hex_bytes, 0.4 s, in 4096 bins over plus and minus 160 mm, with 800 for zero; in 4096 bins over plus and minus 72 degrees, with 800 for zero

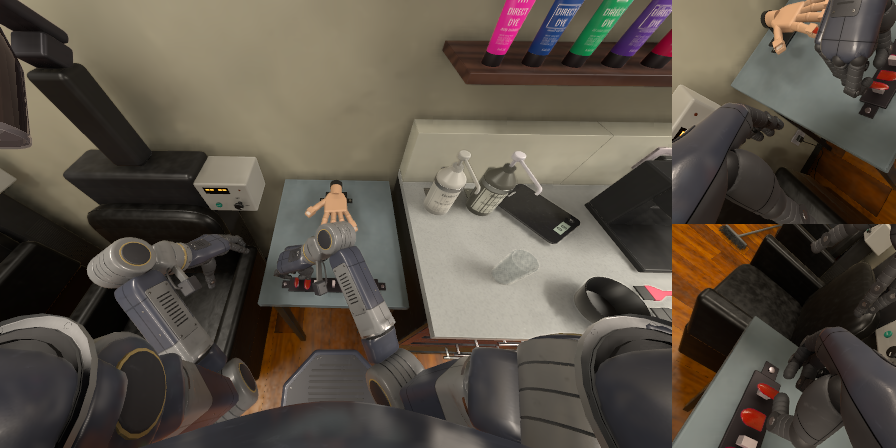R -116 617 250, -1 100 1, -100 -1 4, 7, tips 17 31 106, 18 63 108, 7 43 74, -10 41 66, -21 39 59. L -284 549 255, 0 100 0, -50 0 -86, 96, tips 15 12 123, 21 -106 124, 4 -106 125, -12 -107 122, -28 -104 102. Base. Head 0 54. Camera 663, 0 81 58, 100 0 0

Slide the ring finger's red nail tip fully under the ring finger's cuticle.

82280B8318047FF7F7EB0800800800800800800800800800800800800800800800800800800800800800000800800800800800800800800800800800800800800800800800800800800
